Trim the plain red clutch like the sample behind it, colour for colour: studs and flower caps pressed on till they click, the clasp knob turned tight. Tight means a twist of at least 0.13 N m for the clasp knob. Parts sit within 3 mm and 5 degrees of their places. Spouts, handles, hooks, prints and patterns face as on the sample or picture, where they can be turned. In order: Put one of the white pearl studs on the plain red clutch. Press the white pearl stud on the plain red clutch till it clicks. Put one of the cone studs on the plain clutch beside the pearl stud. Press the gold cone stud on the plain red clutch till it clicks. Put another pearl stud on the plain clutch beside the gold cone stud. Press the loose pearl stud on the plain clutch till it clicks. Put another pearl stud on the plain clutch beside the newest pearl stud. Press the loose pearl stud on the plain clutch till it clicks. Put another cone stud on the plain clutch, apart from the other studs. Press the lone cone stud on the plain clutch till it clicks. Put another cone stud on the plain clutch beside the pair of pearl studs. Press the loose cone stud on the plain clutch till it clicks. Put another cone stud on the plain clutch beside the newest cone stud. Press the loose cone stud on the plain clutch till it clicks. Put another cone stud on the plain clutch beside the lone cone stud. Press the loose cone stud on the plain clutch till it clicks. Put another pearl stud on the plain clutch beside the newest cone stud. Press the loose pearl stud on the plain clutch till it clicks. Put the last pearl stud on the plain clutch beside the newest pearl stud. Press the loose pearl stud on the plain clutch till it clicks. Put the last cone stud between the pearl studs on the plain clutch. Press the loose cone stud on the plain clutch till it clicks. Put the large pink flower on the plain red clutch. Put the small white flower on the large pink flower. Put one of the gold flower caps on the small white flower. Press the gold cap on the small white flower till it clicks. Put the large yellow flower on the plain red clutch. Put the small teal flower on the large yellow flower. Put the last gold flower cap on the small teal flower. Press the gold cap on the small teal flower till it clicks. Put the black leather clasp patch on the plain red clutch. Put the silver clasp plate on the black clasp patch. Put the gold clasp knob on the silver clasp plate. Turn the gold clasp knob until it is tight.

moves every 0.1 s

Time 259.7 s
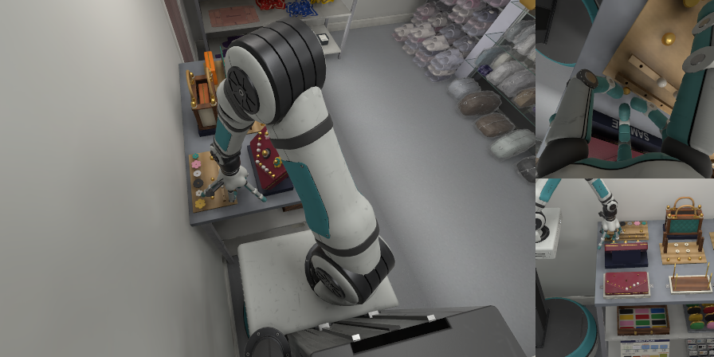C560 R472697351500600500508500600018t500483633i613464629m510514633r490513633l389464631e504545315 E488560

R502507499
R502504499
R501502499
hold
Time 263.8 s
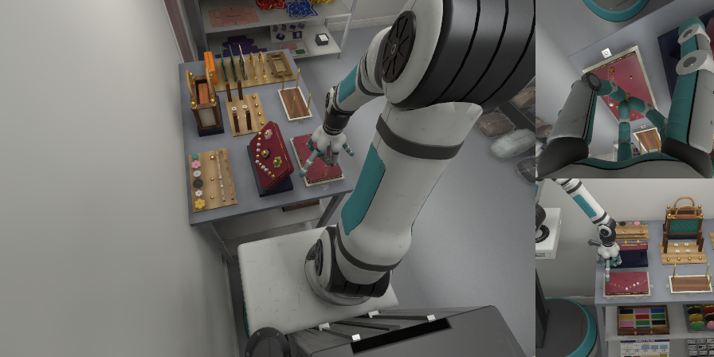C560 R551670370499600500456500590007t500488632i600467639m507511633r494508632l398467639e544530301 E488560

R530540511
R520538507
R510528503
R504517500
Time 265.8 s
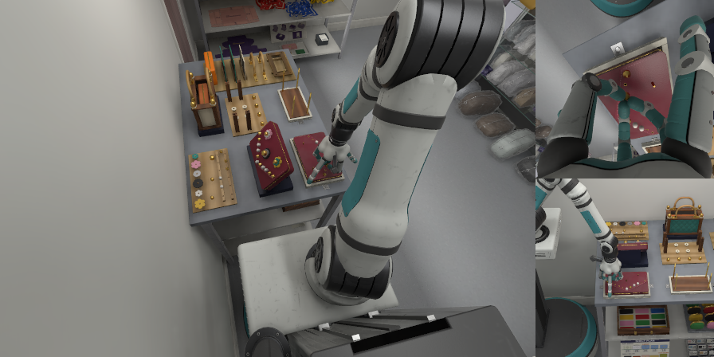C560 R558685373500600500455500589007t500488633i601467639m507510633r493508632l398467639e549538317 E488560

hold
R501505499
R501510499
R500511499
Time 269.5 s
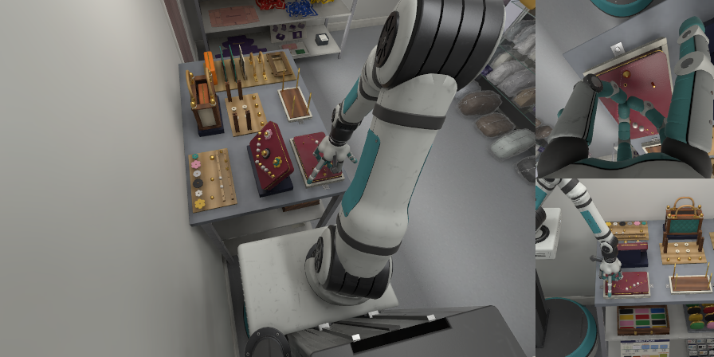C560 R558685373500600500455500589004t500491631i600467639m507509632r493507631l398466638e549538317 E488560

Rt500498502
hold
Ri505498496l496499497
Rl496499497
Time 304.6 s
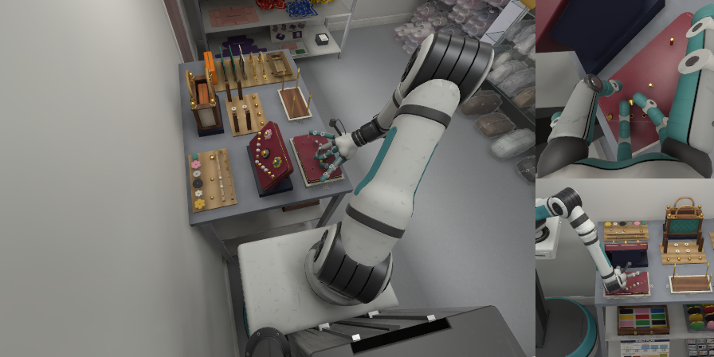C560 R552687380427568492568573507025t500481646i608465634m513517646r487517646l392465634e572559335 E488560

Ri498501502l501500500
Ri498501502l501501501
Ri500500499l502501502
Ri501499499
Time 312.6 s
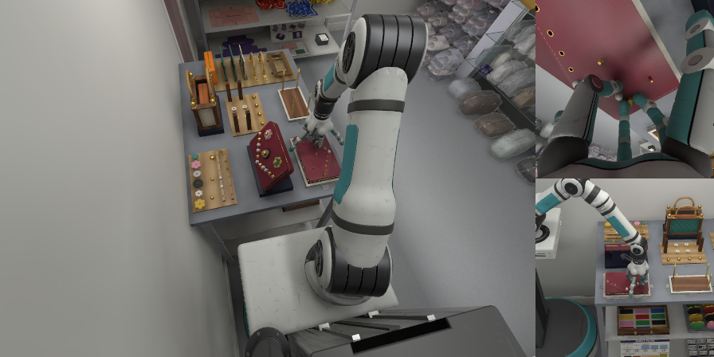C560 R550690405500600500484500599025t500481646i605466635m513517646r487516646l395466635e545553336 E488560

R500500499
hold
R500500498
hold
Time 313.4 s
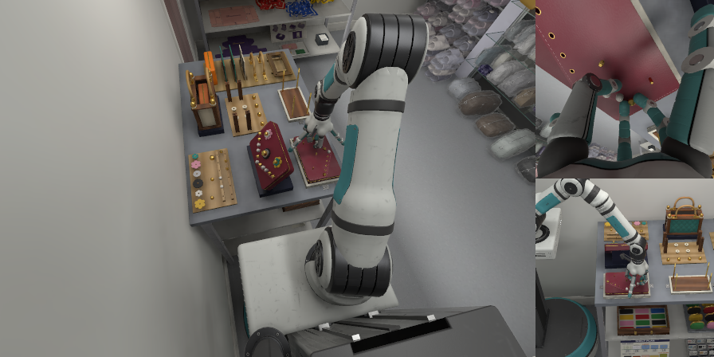C560 R550690405500600500484500599028t500478646i610464632m514518646r487518646l389464631e545552336 E488560

Rt500496501m501503501r498503501
R500500498r498503500l497499497
Rt500494500m503505500r497505500
Rm503505500r497505500
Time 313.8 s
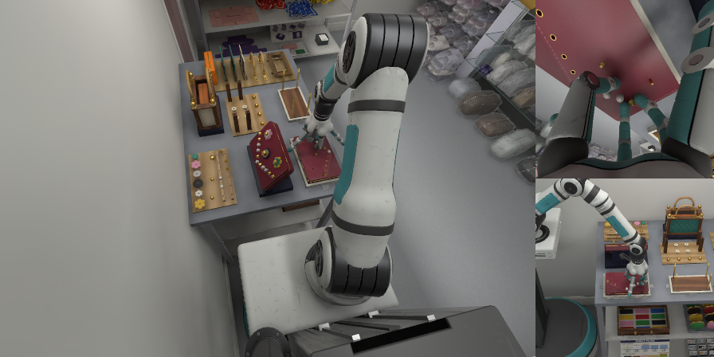C560 R550690404500600500484500599035t500474646i613463629m514520646r485521646l388464630e545552336 E488560

R501500499t500495501m504505501
Rr498503501
Rt500498500m501502500r499502500l499500499
Rt500501500i497501502m499499500r501499500l501500501
Ri496501503r501498500l502500501
Ri495502504m499498500l502500501
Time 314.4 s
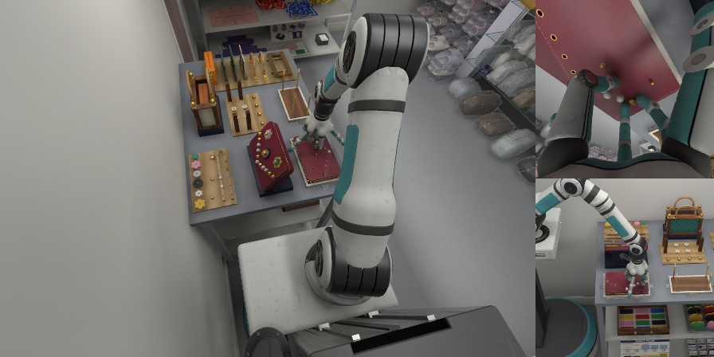C560 R550690404500600500484500599039t500473646i610464631m516522646r484522646l390464632e545552336 E488560

Rt500503499m498497499r502497499
R500497499t500508497i497501503m496494497r504494497l505502504
R500493499t500511495i495501504m495492496r506492496l506502505
R501490500t500497501i505498496m502502501r498502501l496499496
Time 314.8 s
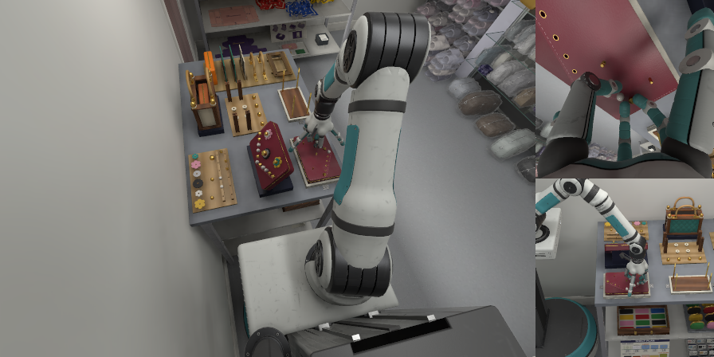C560 R550689404500600500484500599023t500482643i606465635m512516643r488516643l395466635e545551335 E488560

R501490500t500495503m502503503r497503503
R500494503t500498504m501501503r499501503
R499498506m498498501
R499499508t500505500m497496500r503496500
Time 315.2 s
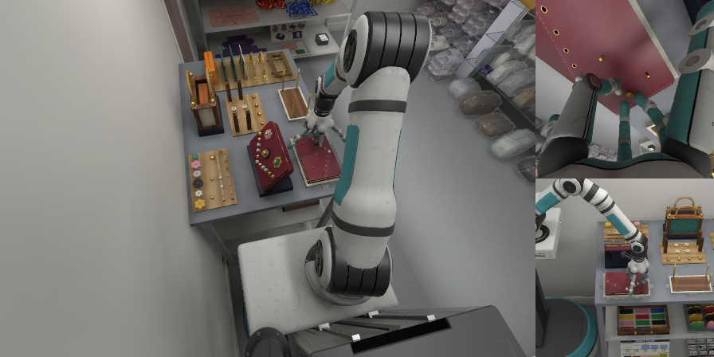C560 R549687406500600500484500599029t500478647i612463630m513518647r486518647l388463629e545551335 E488560

R499499508t500506500m497496500r503496500l499500500
R499499508t500506500m497496500r503496500
R499499507t500505500m497496500r503496500
Rt500506500m497496500r503496500
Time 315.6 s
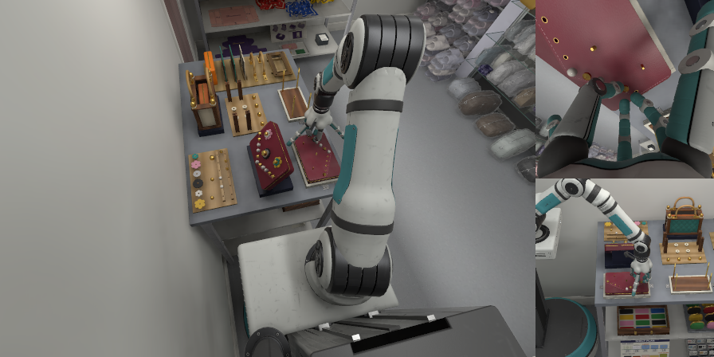C560 R549687410500600500484500599017t500485647i612463630m510513647r490514647l387463629e545553336 E488560

Rt500505500m497496500r504495500
Rt500506500m497496500r504495500
R500499500t500506500m497495500r504495500
Rt500506499m496495499r504495499
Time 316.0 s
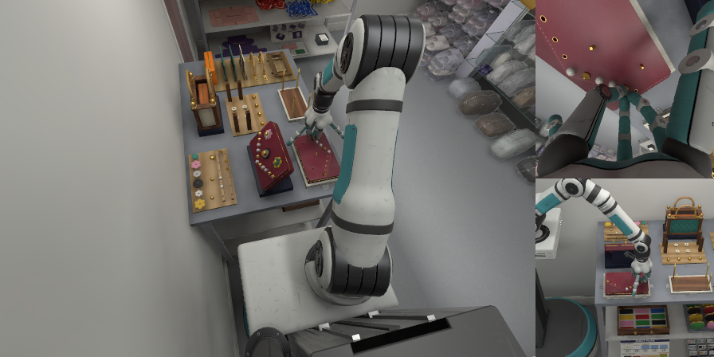C560 R549687410500600500484500599004t500492647i612463630m507509647r493509648l387463629e545553336 E488560

R501500499t500505499m496495500r505494501
R501503499m495494501r505494501
R501505499t500510494i499500501m493492494r507492493l502501502
R500506499t500515491i495502505m490488489r510487488l506502505
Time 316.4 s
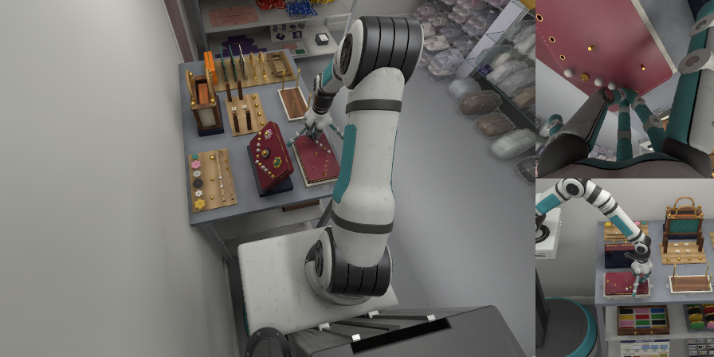C560 R549688410500600500484500599000t500497645i612463630m505504648r495505649l388464630e545554337 E488560

R500507499t500509496i493503506m495495494r506493493
R500510499t500504498i495502504m496497496r504495496l506502505
R500512500i499500501l505501504
R500515500i499500501l502501502
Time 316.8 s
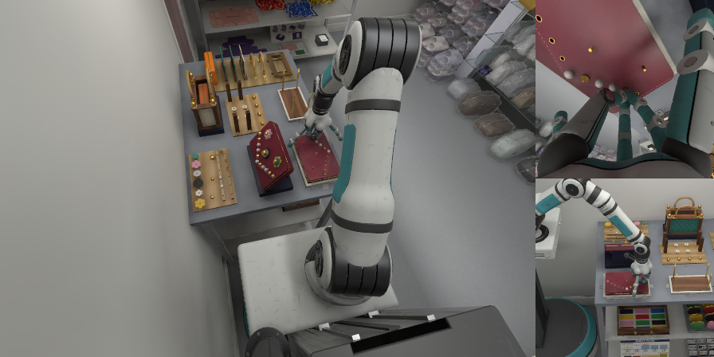C560 R549689411500600501484499599000t500499644i607465634m505506647r495507648l395466636e545554339 E488560

R500518500i499500500
R500521500i502500498m496495497l499499499
R500523501i502499498l499499499
R500524501i501500499
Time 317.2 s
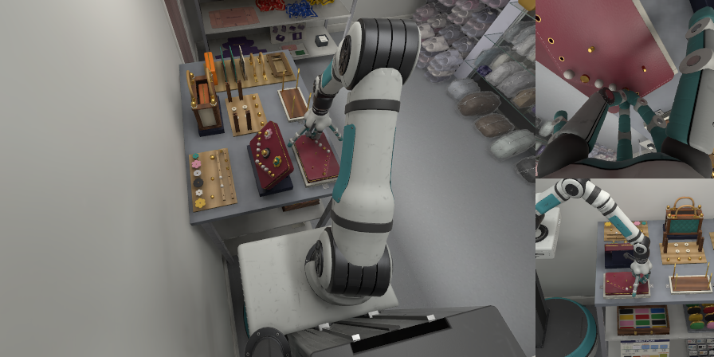C559 R549689412500600501484499599000t500499644i608465634m505506647r494508649l394465635e545555341 E488560

Rl499500499
hold
hold
R500518500t500501500i501499499m497496498r505494496l499500499
R500512500t500494502i503499498m500501499r501499497l497499497
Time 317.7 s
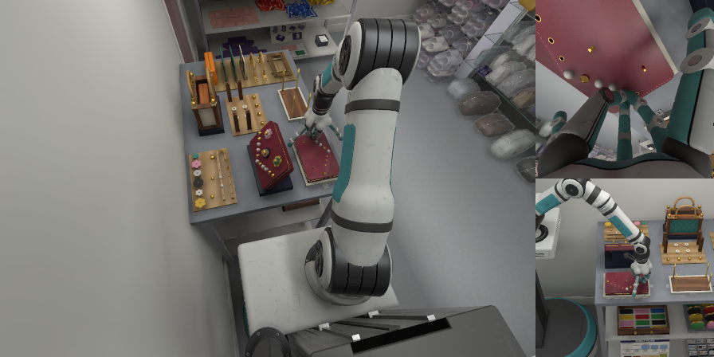C559 R549689412500600501484499599000t500499644i607465634m505506647r494508649l393465634e545555340 E488560

R500506500t500486503i505498496m504507500r497505498l494498495
R500500500t500483503i505498496m506509500r495507498
R500493499t500482504m506509501
R500484499500499500500t500496501m500501501r500501500
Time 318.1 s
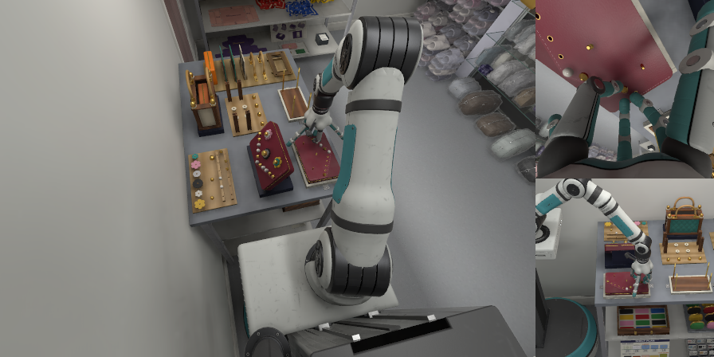C560 R549687410500600500484500599020t500481647i613463629m510514646r490513646l388463629e545554337 E488560

R500475499500495500500t500499500m500501500r500501500
R499467500500490500500t500498500m502503500r498503500
R495459502500486500500t500494500m505506500r495507500
R490453503500483500500t500492500m506508500r494508500
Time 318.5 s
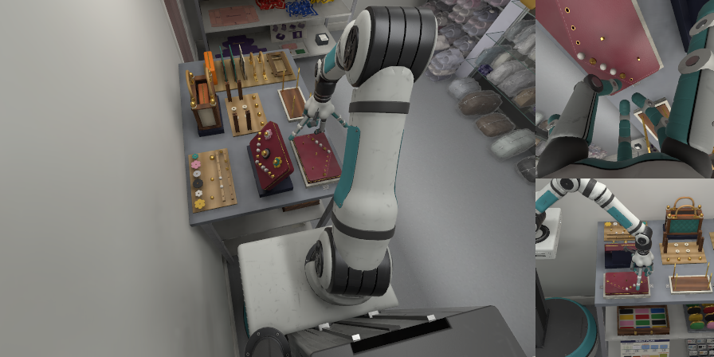C560 R547673411500600500469500595027t500478647i613463629m512517647r488517646l387463629e544548331 E488560

R481452501500481500500
R473456498500481500500
R464463493500481500500
R458470488500481500500
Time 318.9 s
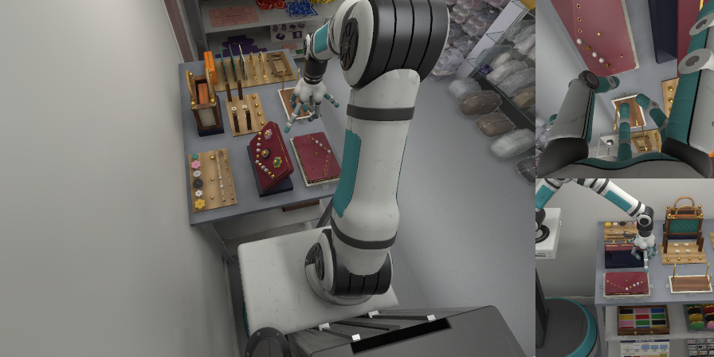C560 R534655410500600501443500582037t500473647i613463629m516522646r484522646l387463629e540541323 E488560

R454478484499481500500
R453483483499481501500
R452488482500481501500
R451492482500481500500
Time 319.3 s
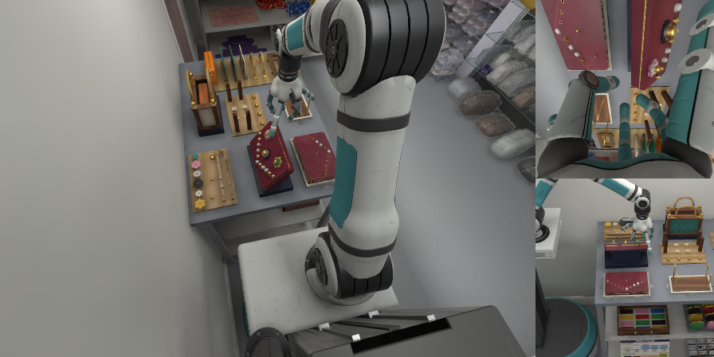C560 R514648402500600501422500563038t500473647i613463629m516522646r484522646l387463629e533537315 E488560

R450496482500481500500
R450499483500482501500
R451503484499482501500
R451507486499481501500
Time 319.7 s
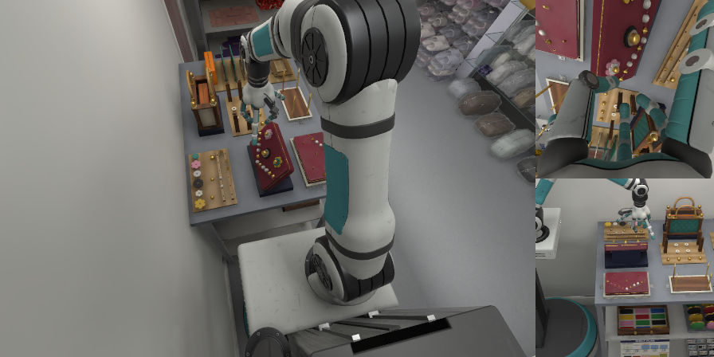C560 R492649396501600500408501539038t500473647i613463629m516522646r484522646l387463629e526536313 E488560

R450512489500481501500
R451516492500481501500
R454522496500481500500
R458528500500481500500
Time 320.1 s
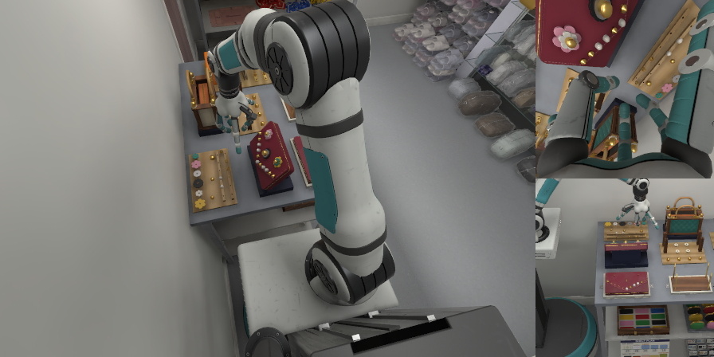C560 R471657393501600500401501511038t500473647i613463629m516522646r484522646l387463629e517541317 E488560

R464535505500481501500
R470540509500482501500
R478545511501482501500
R485547511501482501500
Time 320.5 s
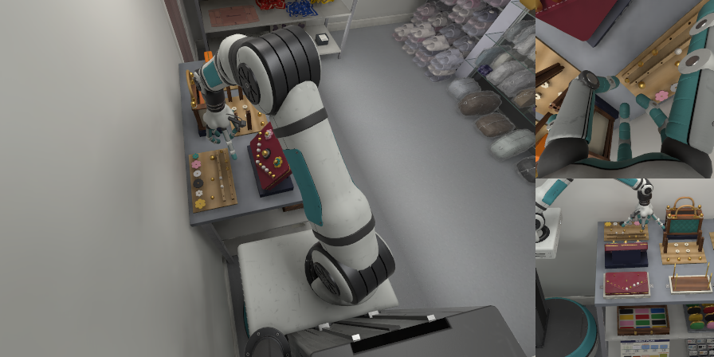C560 R459675397501600500401501484038t500473647i613463629m516522646r484522646l387463629e506553326 E488560

R492544508500488501500
R496538505
R499527503
R501517501
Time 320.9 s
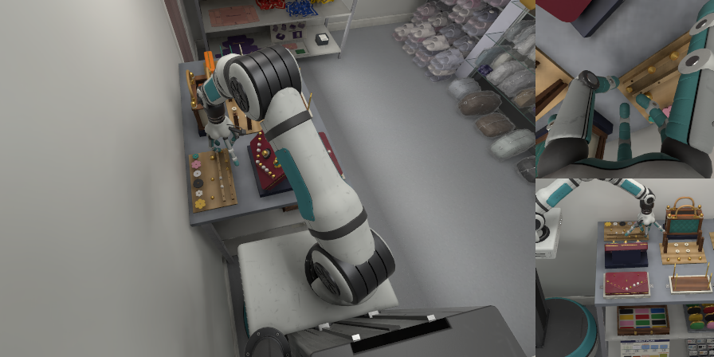C560 R457690399500600499403500477038t500473647i613463629m516522646r484522646l387463629e502563333 E488560

R501508500
R501503499
hold
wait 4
R502498500
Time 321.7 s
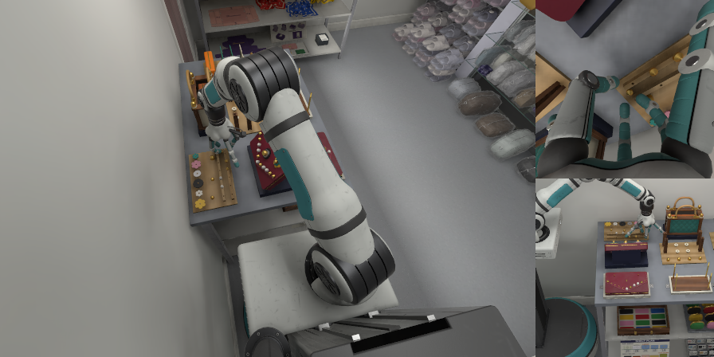C560 R457692399500600500403500477038t500473647i613463629m516522646r484522646l387463629e501565333 E488560

hold
hold
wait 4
R501504499
R502509499
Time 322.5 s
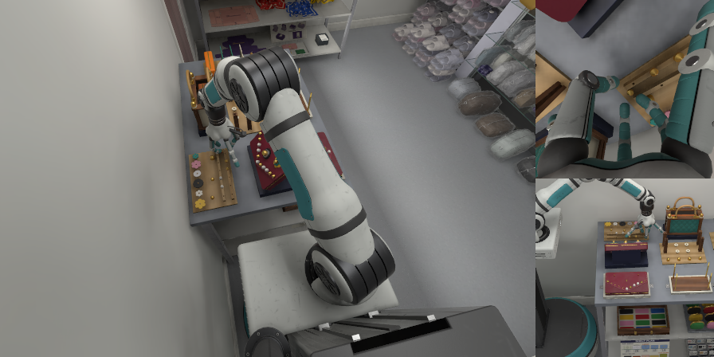C560 R457692399500600500403500477038t500473647i613463629m516522646r484522646l387463629e501565334 E488560

R501512500
R501511500
R501508499
R502504499
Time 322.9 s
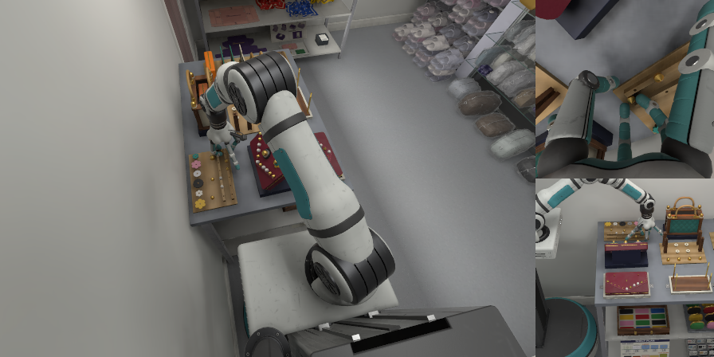C560 R457697400500600499403500477038t500473647i613463629m516522646r484522646l387463629e500568335 E488560

hold
R501500499
Rt500502500m499499500r501499500
Rt500506500m497496500r503496500
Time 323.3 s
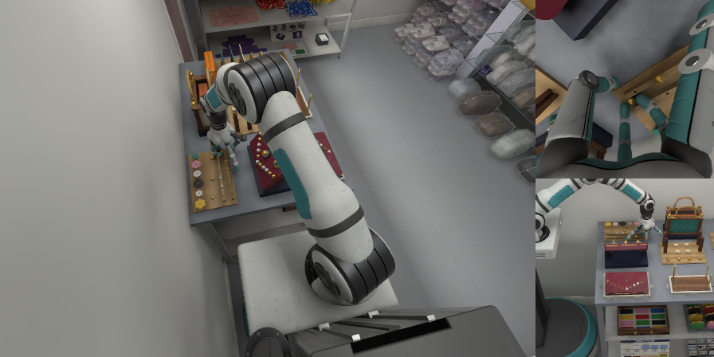C560 R457698400500600500403500477037t500474647i613463629m516521646r484522646l387463629e500568335 E488560

Rt500505500
Rt500501500m499498500r501498500
Rt500503499i499501501m499498499r501498499l502501502
Ri498501502m499499499r501499499l504501504
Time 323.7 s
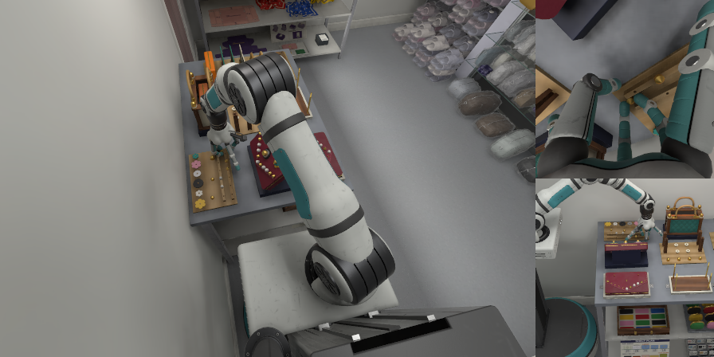C560 R457698400500600500403500477029t500478647i612463630m514518646r486518646l388464630e500568335 E488560

Rt500503499i497501502l505502504
Ri497501503m499499500
R500499499i497501503
Ri496501503l502500501
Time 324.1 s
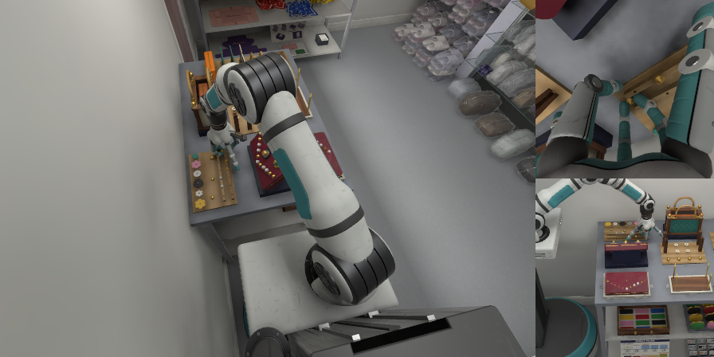C560 R457698400500600500403500477026t500481646i609464632m514517646r487518646l393466634e500568335 E488560

R500499499i499500501r501499500
R500498499t500498501i505498495m499500500r501499501l495498496
hold
Rm498500501
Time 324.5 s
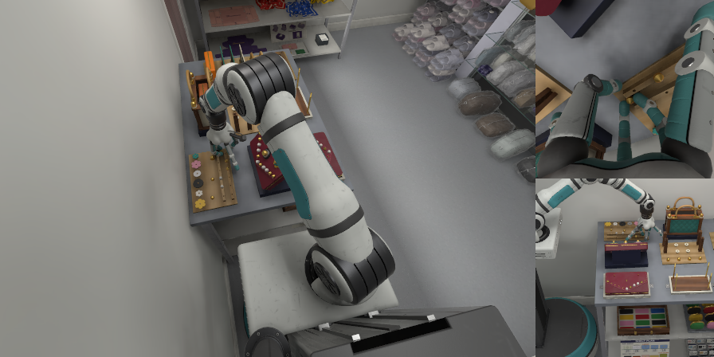C560 R456698399500600500403500477027t500480647i610464632m514517646r487517647l390464632e500568335 E488560

Ri504499496m498499500r502500500l497499498
Ri503500497
hold
hold
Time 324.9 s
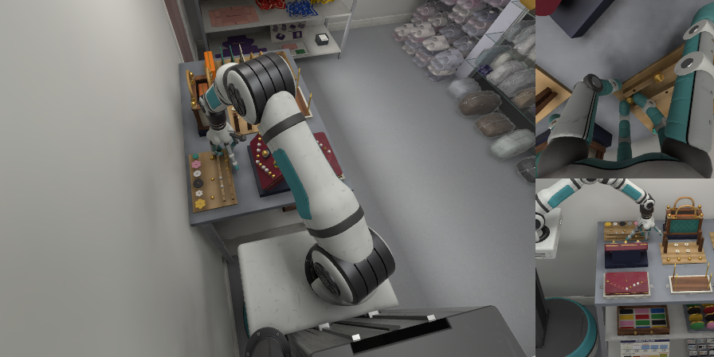C560 R456698399500600500403500477027t500479647i610465632m513517647r487517647l388463630e500568335 E488560

R501497499i502499498m498499499r502499499l499500499
R501495499i502499498
R501493499
R501491499i504499496m497499499l498499498
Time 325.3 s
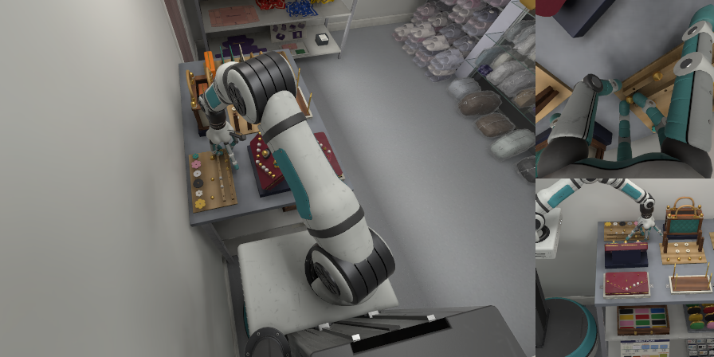C560 R456696399500600500403500477026t500479647i609465633m513517647r487517647l389464631e500567335 E488560

R501483499r503500499
R502472499
R502459499l499500499
R503450499501501500500m497500499
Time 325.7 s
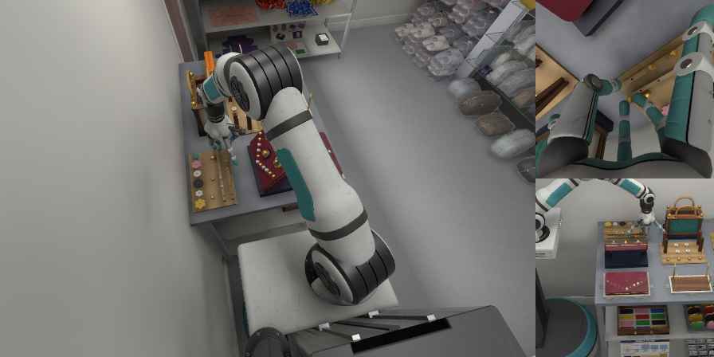C560 R457686399500600500403500477026t500479647i609465633m513517647r487517647l387463629e502561331 E488560

R505446499500504500500
R508445499500507500500
R513445500500508500500l498499498
R519447500500508500500
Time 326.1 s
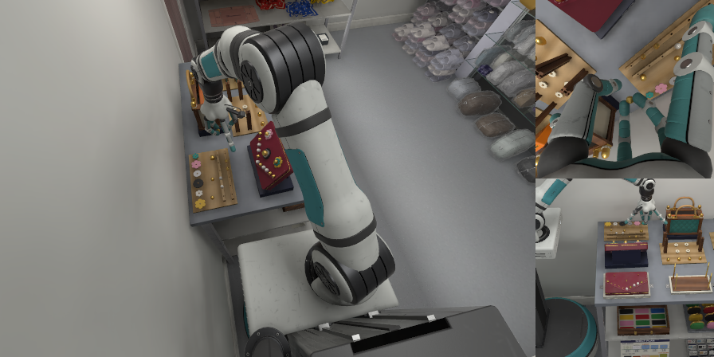C560 R460663399500600501401500485026t500479647i609465633m513517647r487517647l389464631e508550324 E488560

R529453501499508500500
R538461502499508500500l499500499
R547472505500508500500
R552484506500508500500
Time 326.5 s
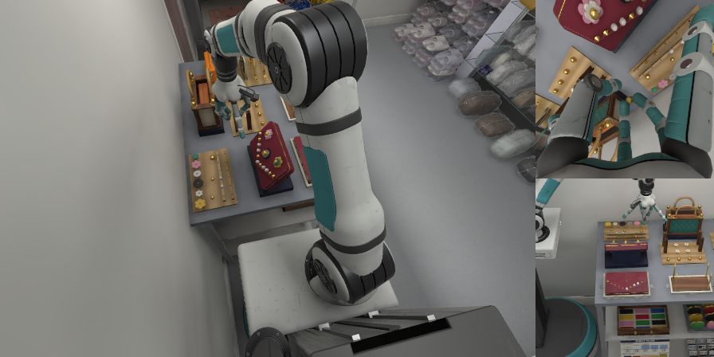C560 R474646401500600500400500497026t500479647i609465633m513517647r487517647l388464630e518541318 E488560

R555495507500508500500
R555502508500508499500r503500499
R555508509500508499500
R554513509500508500500
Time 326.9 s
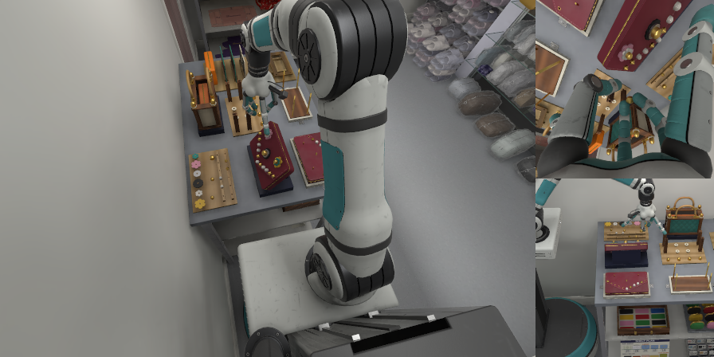C560 R497646405500600500400500509026t500479647i609465633m513517647r487517646l389464631e527539317 E488560

R553517508500508500500
R552520507500509499500
R550522508500508499500
R549524508500507500500
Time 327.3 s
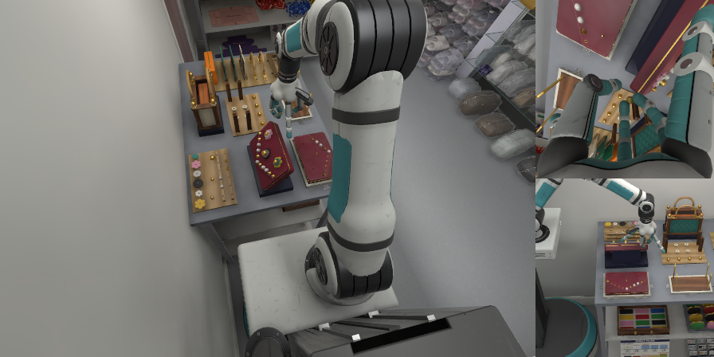C560 R519655408500600500402500521026t500479647i609465633m513517647r487517646l389464631e534540322 E488560

R548528508500505500500r504501500
R547530507
R544533506m496500499
R540535505
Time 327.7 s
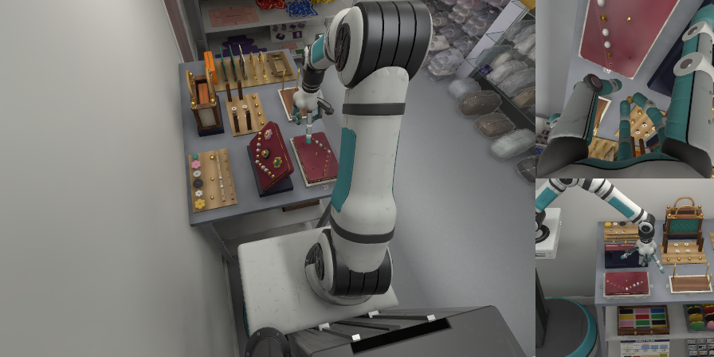C560 R538668412499600499403500526027t500479647i609465633m513517647r488518647l389464631e541546329 E488560

R532534503r503499499
R523530502
R513521500
R506513499r504499498
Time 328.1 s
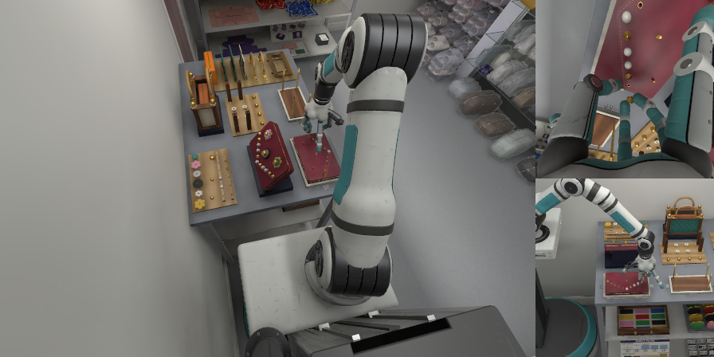C560 R549681413500600499403500526027t500479647i609465633m512517647r487518647l389464631e545552336 E488560

R502506498
Rr504499498
R500500499m496499499
Rr503499499
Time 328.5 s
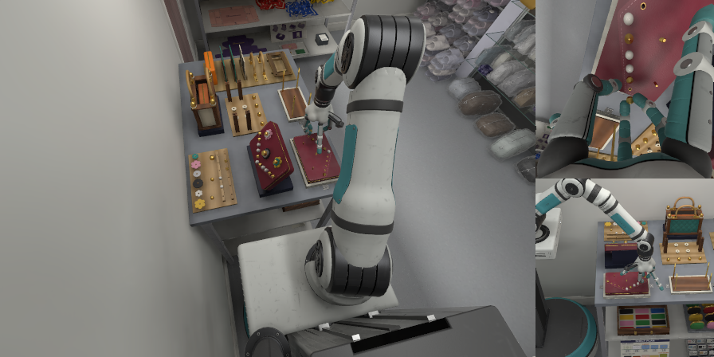C560 R549683413500600500403500526027t500479647i609465633m512517647r488517646l389464631e545553337 E488560

hold
hold
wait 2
Rr504499499
hold
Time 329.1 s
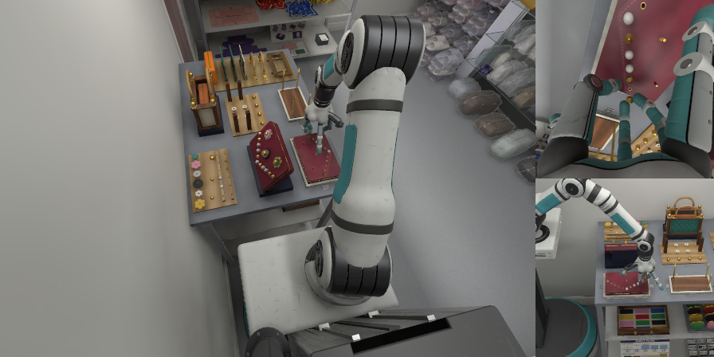C560 R549683413500600500403500526026t500479647i609465633m512517647r487517647l389464631e545553337 E488560

Rm497499498
hold
hold
hold
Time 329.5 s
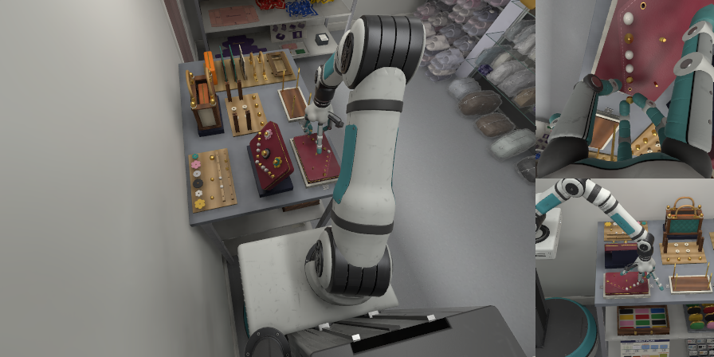C560 R549683413500600500403500526026t500479647i609465633m513517646r488517647l389464631e545553337 E488560

hold
hold
hold
R500505499m496499500
R499510499
